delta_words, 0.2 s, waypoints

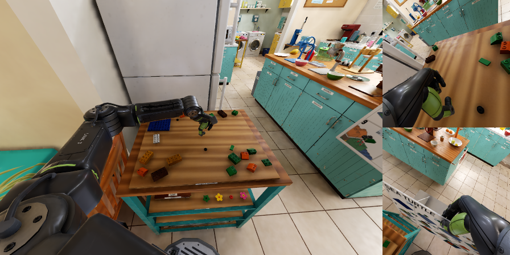R 640 73 134, -35 91 22, 93 32 18, 0, tips 16 40 124, 22 53 125, 4 53 125, -12 52 121, -27 50 109. L 76 462 484, -1 100 -3, -68 -3 -73, 16, tips 17 -25 107, 17 -68 107, 6 -44 74, -10 -40 66, -22 -39 60. Base. Head 24 41. Camera 1361, 0 66 75, 100 0 0

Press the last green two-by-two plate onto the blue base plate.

R up 1 open 1t503519492i498486494m500496498r501498499l501500499 L right 44 up 1 near 25 cw 6 close 1t501500501i500500500m500500499r500500500l500500500 B500500500
